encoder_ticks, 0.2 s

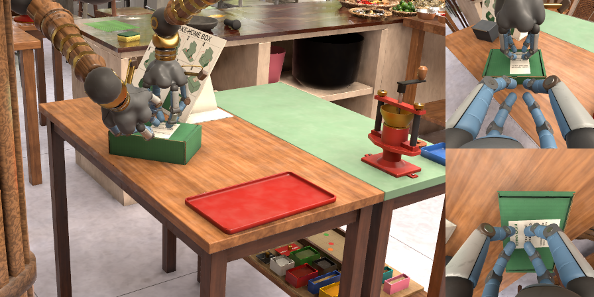R joints 20 92 -122 82 97 -59 -80, 731 -69 90, 0 0 -100, -78 63 0, 33, tips 0 -27 179, 26 0 179, 0 26 179, -27 0 180. L joints 3 75 -121 119 19 -110 -95, 547 -90 141, 81 8 -58, 48 -66 58, 27, tips 0 23 178, 22 1 179, 0 -23 179, -23 0 179. Torso joints 413. Base. Camera -909 -846 724, 87 32 -37, 36 -93 4
2270,3094,662,2986,3146,1382,1136,33,0,-27,179,26,0,179,0,26,179,-27,0,180,2077,2897,672,3398,2267,802,972,27,0,23,178,22,1,179,0,-23,179,-23,0,179,413,0,0,2048

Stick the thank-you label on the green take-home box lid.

2279,3102,670,3000,3150,1372,1136,40,0,-33,182,26,1,179,0,25,179,-33,1,182,2076,2897,672,3399,2267,799,973,27,0,23,178,22,1,179,-1,-23,179,-23,0,179,413,0,0,2048
